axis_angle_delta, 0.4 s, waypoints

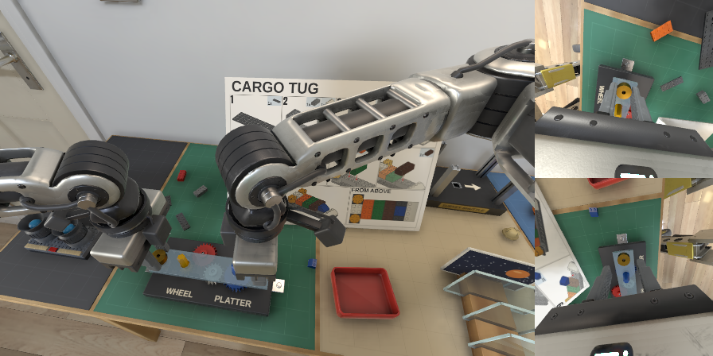R 273 -12 901, 0 -1 -100, -99 14 0, 45. L 318 168 861, 0 0 -100, 97 -23 0, 24. Base. Camera 119 -8 1263, 67 -7 -74, -10 -100 0

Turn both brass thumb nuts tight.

right position: 0.0 0.0 -0.4; rotation: 0.20 -0.28 -0.94 0.3
left position: 0.0 0.0 0.0; rotation: -0.34 -0.94 0.09 0.1; gripper: 0.0
base: 0.0 0.0 0.0
